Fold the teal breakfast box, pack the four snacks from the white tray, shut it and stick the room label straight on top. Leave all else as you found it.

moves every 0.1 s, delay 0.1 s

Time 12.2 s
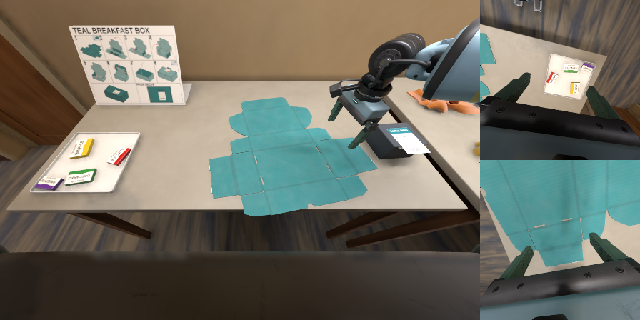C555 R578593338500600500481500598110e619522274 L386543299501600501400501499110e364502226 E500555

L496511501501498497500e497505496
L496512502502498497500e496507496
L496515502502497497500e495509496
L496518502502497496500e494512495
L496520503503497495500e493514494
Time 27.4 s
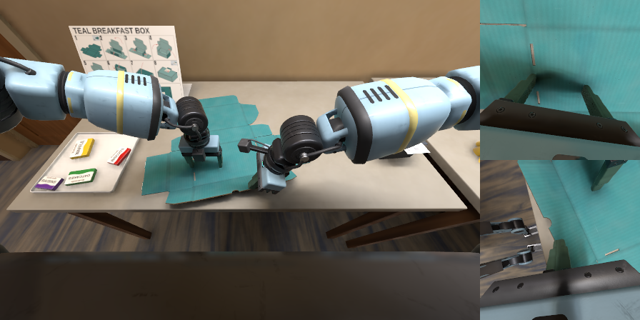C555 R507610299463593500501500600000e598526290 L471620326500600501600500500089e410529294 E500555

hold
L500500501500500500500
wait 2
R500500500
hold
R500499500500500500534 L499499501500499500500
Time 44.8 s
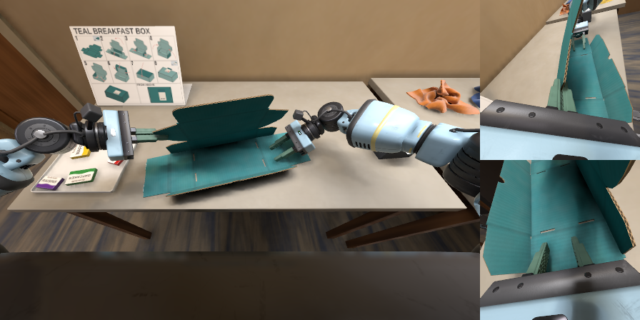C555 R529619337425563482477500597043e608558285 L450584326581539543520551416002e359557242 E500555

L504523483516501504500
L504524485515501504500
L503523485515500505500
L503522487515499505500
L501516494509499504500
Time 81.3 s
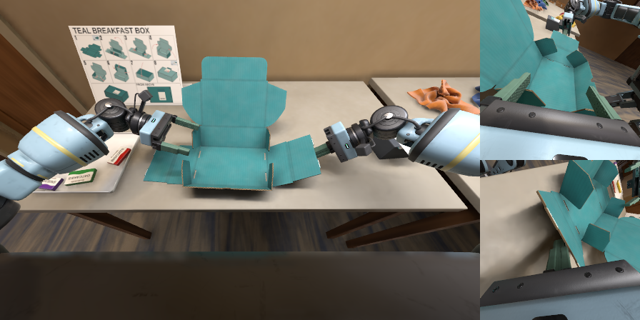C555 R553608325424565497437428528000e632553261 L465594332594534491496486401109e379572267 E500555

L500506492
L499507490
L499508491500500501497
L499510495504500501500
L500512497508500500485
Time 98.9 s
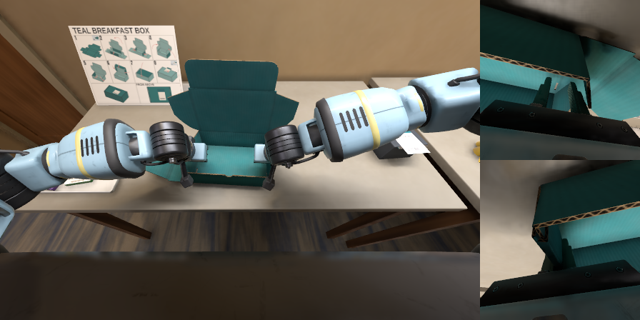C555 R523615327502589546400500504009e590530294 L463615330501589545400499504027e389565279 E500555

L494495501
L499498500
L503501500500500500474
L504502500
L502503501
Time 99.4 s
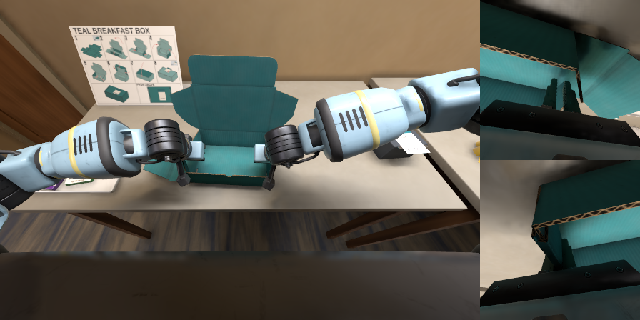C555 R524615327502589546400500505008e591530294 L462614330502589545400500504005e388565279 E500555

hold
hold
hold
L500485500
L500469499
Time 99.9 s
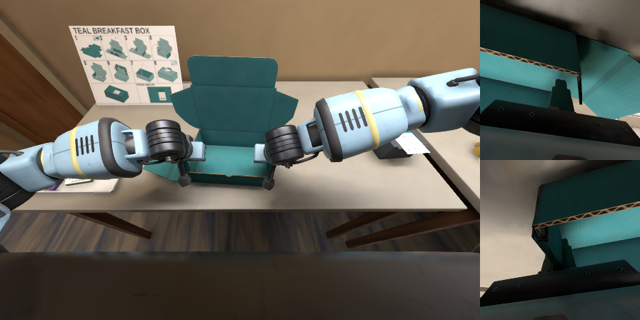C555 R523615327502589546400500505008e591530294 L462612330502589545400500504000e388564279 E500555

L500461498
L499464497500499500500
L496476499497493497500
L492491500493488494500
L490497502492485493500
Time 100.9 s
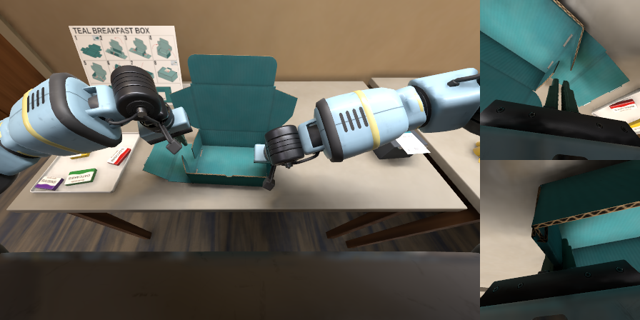C555 R523615327502589546400500504008e591530294 L455596330505596527408514464022e385558279 E500555

L491500502492484493500
L491502501492484493500
L491504501492485493500
L492506502492485493500
L494508502492484493500
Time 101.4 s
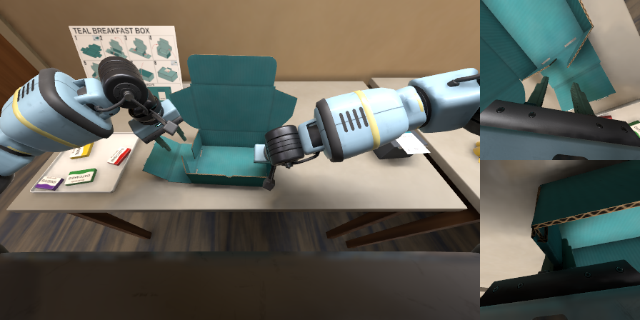C555 R523615327502589546400500504008e591530294 L450597331512598514425518437044e383559277 E500555

L496509501492484493500
L498509501492485493500
L499510501492485493500
L499510501492485493500
L500510500492484493500
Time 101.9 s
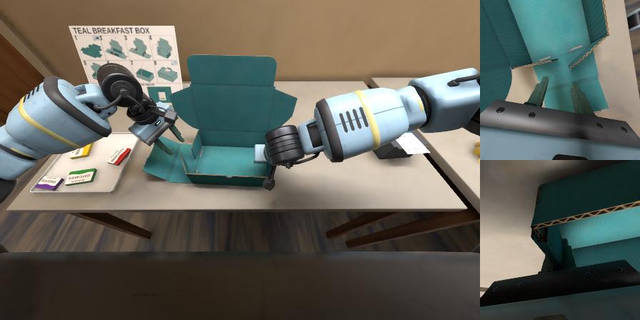C555 R523615327502589546400500504008e591530294 L449602331521598505447516417044e383562275 E500555

L500510500492484493500
L499511500492485493500
L500510501492485492500
L500510501492484493500
L500510501492484493500
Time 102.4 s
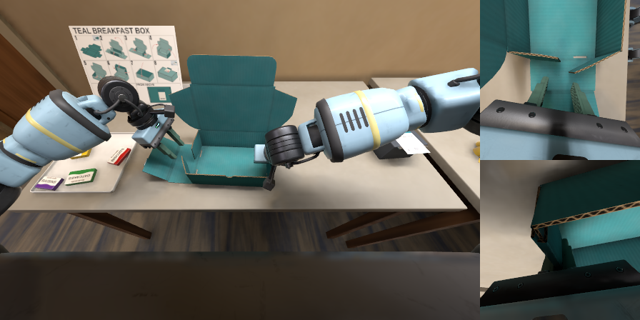C555 R523615327502589546400500504008e591530294 L449607331535594498475507403044e382566273 E500555

L502510500493486493500e497504495
L520507499496491496500
L538504497498497499512
L543502497
L536500498500500500532
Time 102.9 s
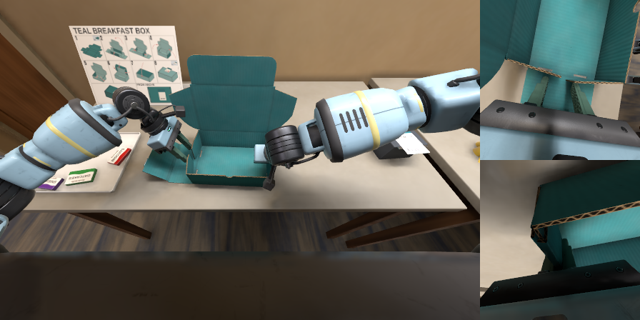C555 R523615327502589546400500503008e591530294 L459611331542591496493499400044e384570274 E500555

L529500498
L523500498501500500540
L518500498501500500540
L513500498500500499540
L508500496500501499540
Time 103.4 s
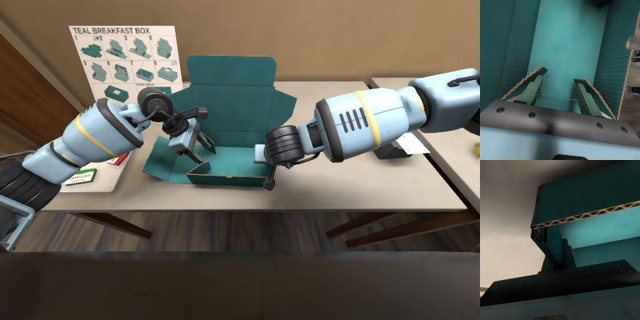C555 R523615327502589546400500503008e591530294 L473611329542591497493500400078e393572279 E500555

L504500496500500500532
L502500502
L500498509500501499500
L490486507503507497490
L479474501506512494490
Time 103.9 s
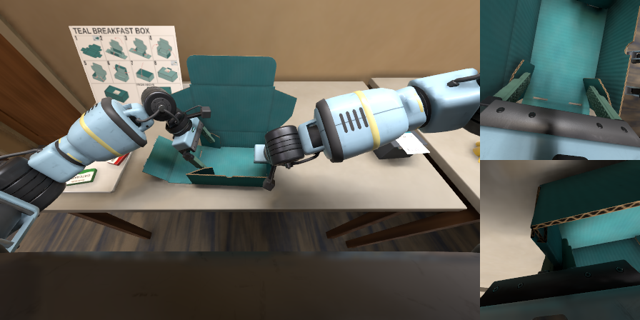C555 R523615327502589546400500503008e591530294 L473609330544590497488502401106e393571280 E500555

L473471500508514493490
L472473501510514493460
L471476502511514493460
L469479502511515494460
L466486503511515494460
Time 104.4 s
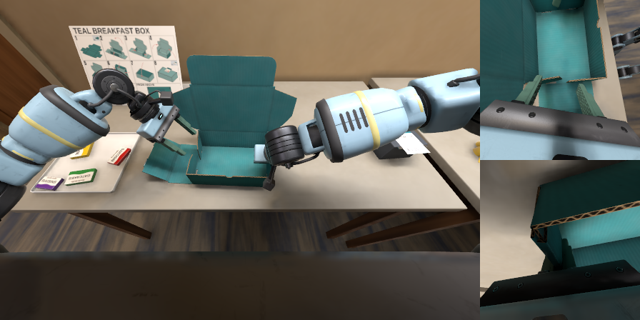C555 R523615327502589546400500503008e591530294 L457594331554584500464523410053e381567272 E500555

L464492503511515493460
L463499503511514493461
L462502503511514494500
L462504504511515494500
L462504504512515493500
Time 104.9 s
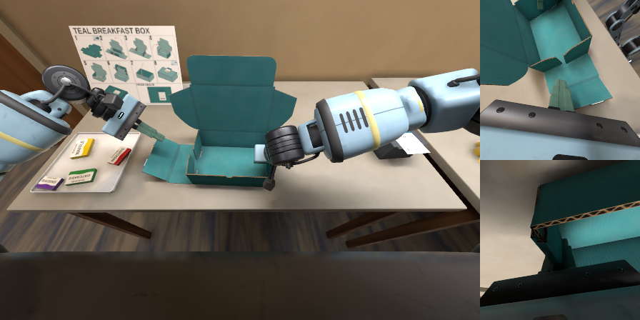C555 R523615327502589546400500503008e591530294 L437593333564577501446546430000e372566262 E500555

L462504503512515493500
L462505503511515494500
L466512503511515494500
L472521503512514494500
L482530502512514494500
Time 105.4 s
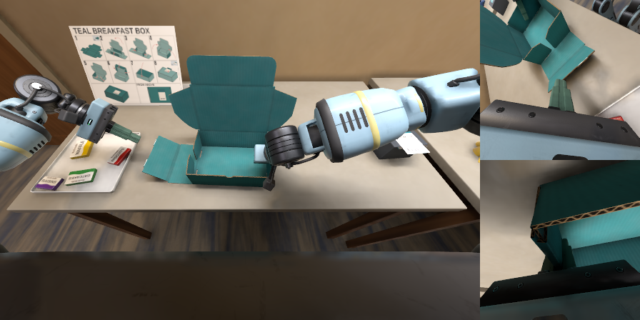C555 R523615327502589546400500503008e591530294 L418599334573568497437566458000e371569258 E500555

L492533501511514494500
L498522500507509496500
hold
hold
hold
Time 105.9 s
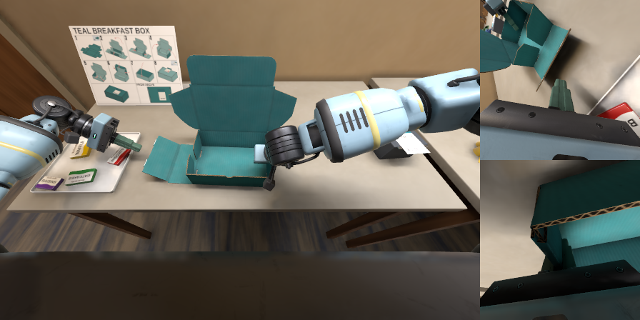C555 R523615327502589546400500503008e591530294 L416608334577564495437573474000e374573260 E500555

R502502500499500506500
R503502500499500511500 L501500499
R504502500500500514500 L503499493500499501500
R504502500500500513500 L506497488500497501500
R503502500499501508500 L520495491e492497489
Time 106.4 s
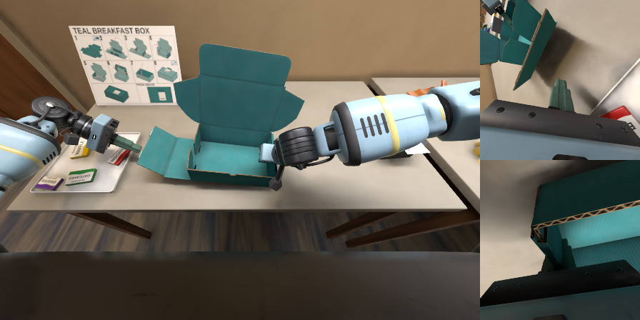C555 R524615327485587547402482503008e602533290 L417607331576565496437573473000e371573256 E500555

R501502500499501503500 L534494496
L542494498
L542495498
L539496498
R500502500499500500500 L535497499
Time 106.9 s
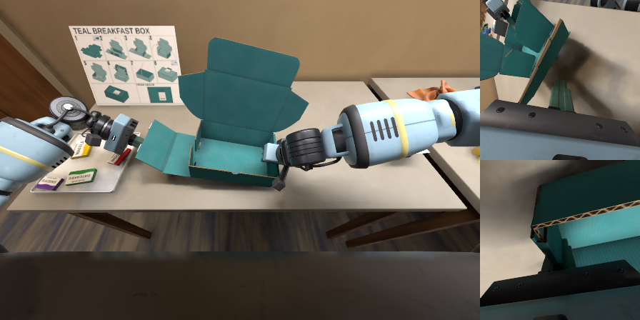C555 R525615327484587547402480503008e603534289 L437605329576565497437572472000e373574257 E500555

R499502500499500495500 L525501500
R498502500498500489500 L516504500
R495502500498500487500 L515507499
R495502500498500488500 L518505499500500500516
R497502500499500493500 L520498499501501503500
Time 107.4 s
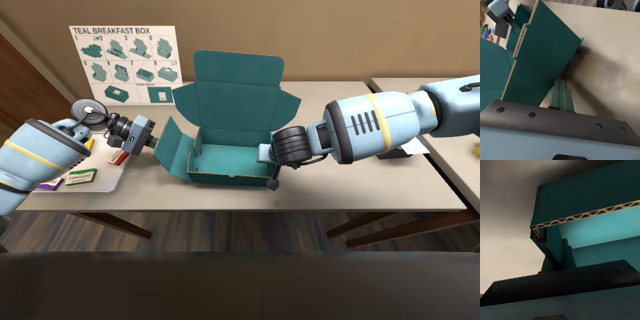C555 R524615327498589546400496503008e595531292 L447606329576565497437572472000e375577259 E500555

L520491499502502507535
R500502500 L518489499502502509500
L515490500503502509513
L514491500504503511500
L515493499504505515504
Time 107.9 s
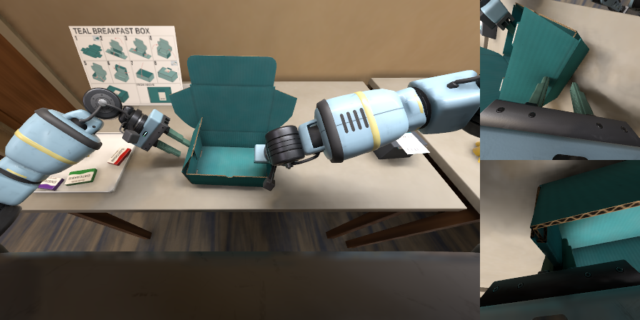C555 R524615327502589546400500504008e591531294 L458601329564577497425562479042e380574267 E500555

L514496500504505517500
L512501500504505518500
L508504500504506518500
L506505500503506518500
L503506500503506518500
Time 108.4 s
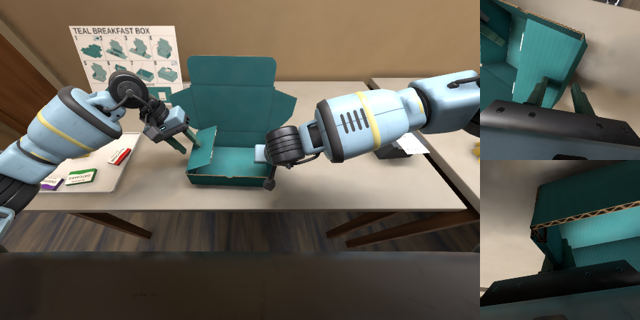C555 R523615327501589546400500503008e591531294 L463601329538592499408538490046e387569276 E500555

L501507500502507518500
L500508500502506514500
L501510499503504510500
L501511499504503509500
L501511499504503509497
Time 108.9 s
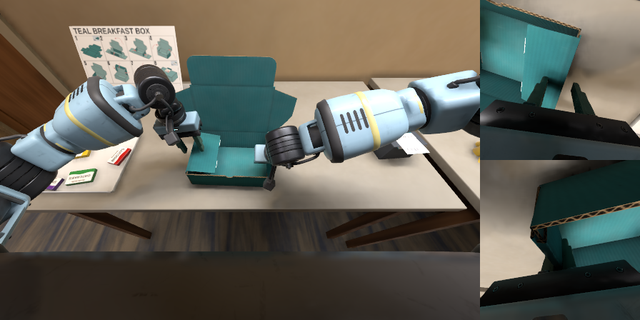C555 R523615327502589546400500503008e591531294 L463603329513599503401513500046e394565283 E500555

L501512500505503507500
L500514501507502505500
L499515501509501504500
L498515501510500504500
L498519502512500502500
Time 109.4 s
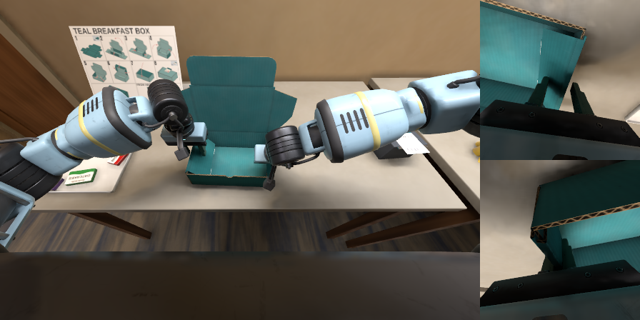C555 R523615327501589546400500503008e591531294 L464608329502599517400502504043e395566284 E500555

L497522502516500500493
L497518502518500500500
L498510502517500500492
L496502502511500499500
L493498501504500500493
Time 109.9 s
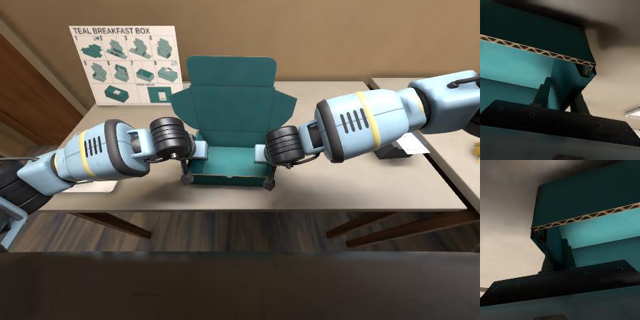C555 R523615327501589546400500504008e591531294 L464615330502590544400500505033e391571279 E500555

L491496501
L491496502
L494498501
L498501501499499501472
L499502501
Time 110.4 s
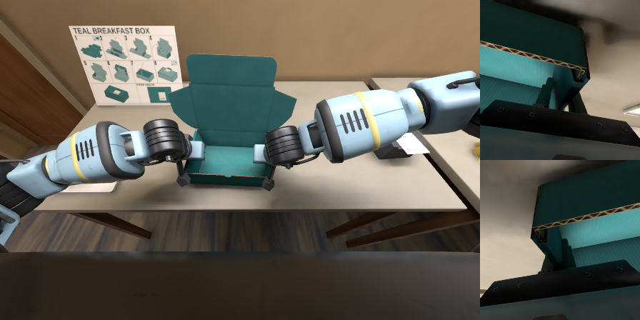C555 R522615327500589546400498503008e591531294 L463614330503589546400501505017e389570277 E500555

L497503501
hold
hold
hold
R502492511499499499500e500491499 L499492509500499500500
R501484522499498499500e500487498 L498485517500497500500e502496504
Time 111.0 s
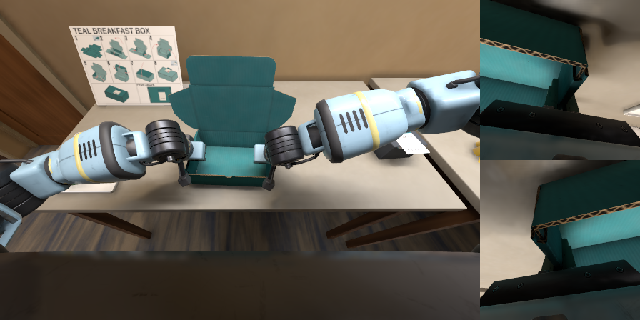C555 R523615327501589546400500503008e591531294 L462614330502589546400500505009e389571277 E500555

R501486527499497500500e499491499 L497487521500496500500e505490509
R501495524499497500500 L497495519
R501499515 L497499512501498500500
R501499506
hold
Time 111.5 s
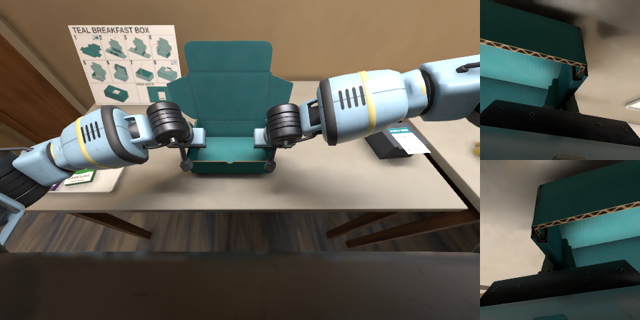C555 R522611338499589546400500499008e590527293 L462610338500589545400500501009e392567280 E500555

L498499501
hold
B501504500
B502511500
B503519500
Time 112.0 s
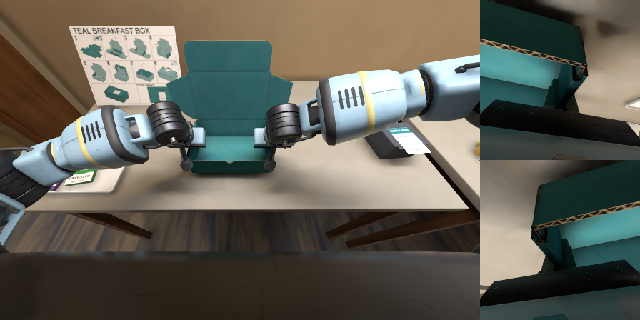C555 R522611338499589546400500499008e590527294 L461610338500589545400500500009e391567280 E500555

B504525501
B505529501
B506531500
B506532500
B506530501
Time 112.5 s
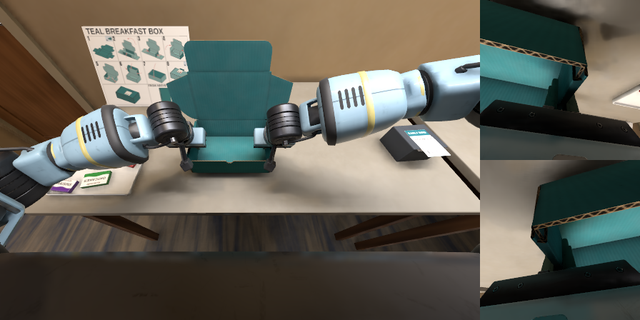C555 R522611338499589546400500499008e590527294 L462610338500589545400500501009e391567280 E500555

B505526501
B504521500
B502514500
B501506500
hold
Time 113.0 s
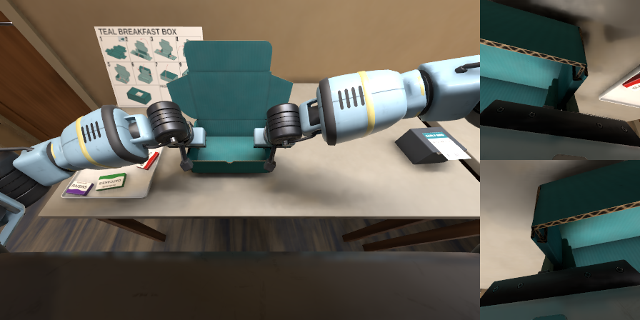C555 R523610338500589546400500499008e591527293 L462610338501589545400500501009e392567280 E500555

hold
hold
hold
hold
hold
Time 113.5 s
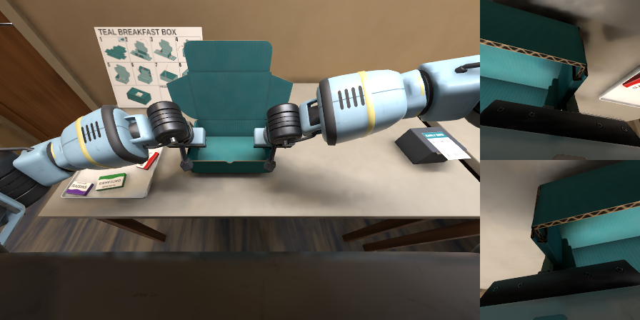C555 R523611338499589546400500499008e590527294 L462610338500589545400500501009e392567281 E500555

hold
R501506502500500500506 L500506502500499500506
R502512504499500500500 L500511503
R502511503 L500511503
R501508501 L499508501
R501510500 L499508501
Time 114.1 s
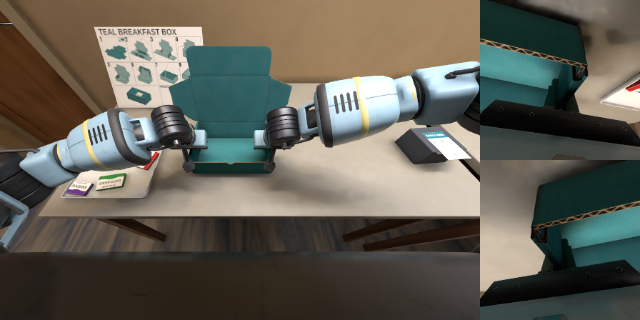C555 R523615339499589545400500499009e589530294 L462614339500589545400500500009e392569280 E500555

R501513501 L499511501
R501516501 L499514501
R501520502 L499518502
R501519502499500499506 L499520502499499500506
R501517502 L499518502
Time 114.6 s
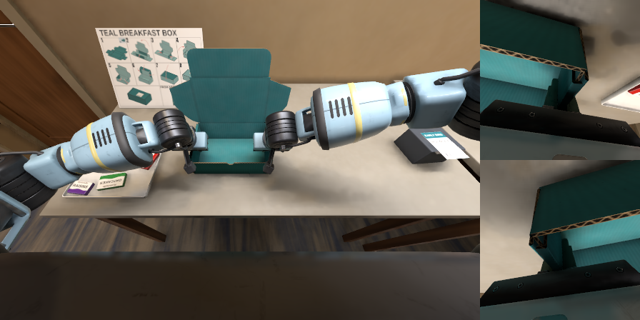C555 R523617340499589546400500499009e589532296 L462616341500589546400500500009e392570281 E500555

R501516503 L499516502
R502515503501500500500
hold
hold
hold
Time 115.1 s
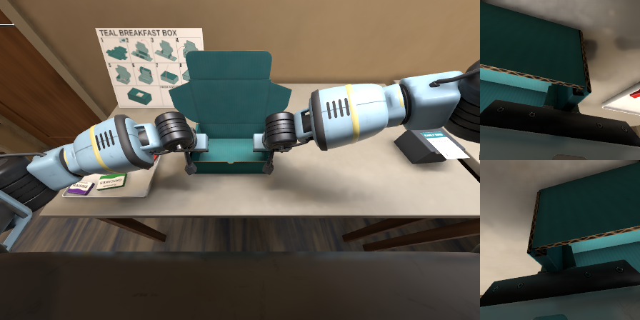C555 R523618340499590544400500499009e589533296 L462617341500589546400500500009e393571281 E500555

hold
R501518504 L499517502
R501522504501500500510 L499522503499500500510
R502522504501500500506 L499522503499500500505
hold
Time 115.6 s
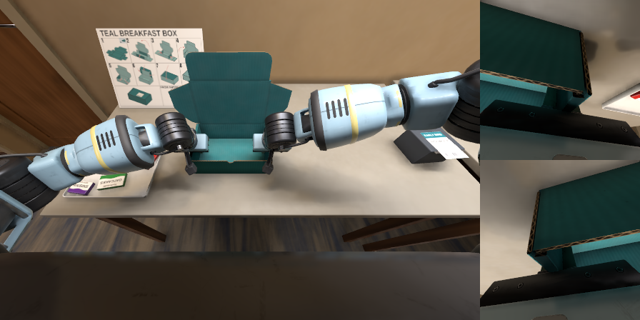C555 R522619341499590544400500499014e588533297 L462618341501589546400501500019e393571282 E500555

L497520504501499501500
L497519504
hold
R502519506 L498518504
R502513505 L498511503
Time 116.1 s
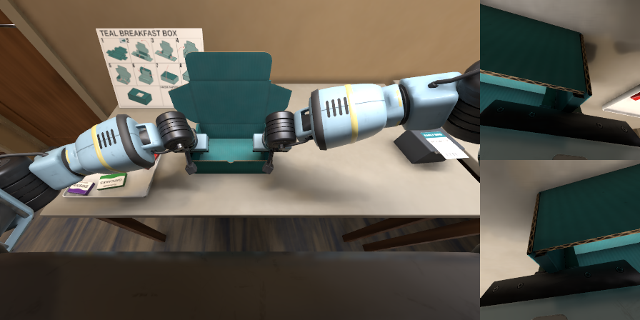C555 R522619340498591542400499499015e588533296 L462618341500590544400500500014e393571282 E500555

R502506504504500499511 L498504503502499501511
R502500503 L498498502
R502496503 L499494502
R501496502 L500494501502500500500
hold
